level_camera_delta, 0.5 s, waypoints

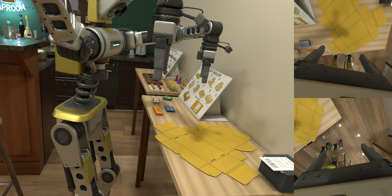R 48 103 552, 0 100 0, -19 0 -98, 110. L 274 182 914, 0 100 0, -19 0 -98, 110. Base. Camera 480, 3 32 95, 99 -11 0

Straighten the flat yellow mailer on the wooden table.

R499500500500500500500 L500500499500500500500 B500500606
